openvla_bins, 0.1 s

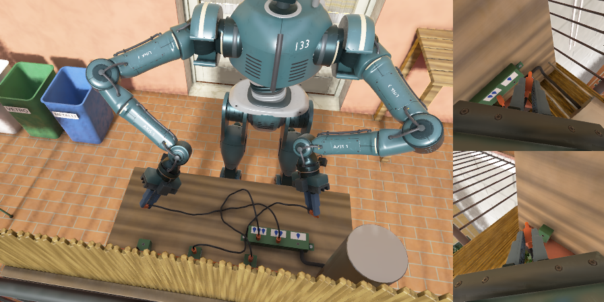R -252 165 1026, -56 77 32, 73 27 63, 13. L 270 184 1010, 18 96 21, 50 9 -86, 13. Base. Camera 1043, 0 -58 -82

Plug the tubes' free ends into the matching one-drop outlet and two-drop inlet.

127 136 124 114 140 116 1 124 135 125 127 113 138 1 128 128 128
